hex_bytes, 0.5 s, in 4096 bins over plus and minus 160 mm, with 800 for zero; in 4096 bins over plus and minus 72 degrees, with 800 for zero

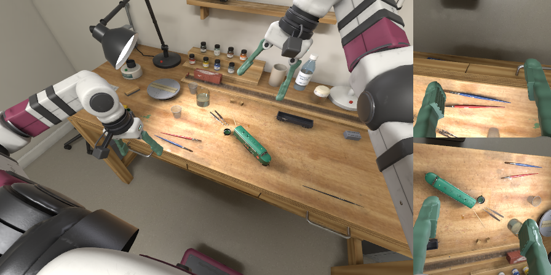R 136 255 381, -30 95 -2, -79 -24 57, 100. L -197 440 302, 14 99 2, -99 14 9, 100. Camera 1446, 0 78 62, 100 0 0

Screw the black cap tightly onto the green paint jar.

77573B98068F92595A0005C64B39338D2817600000
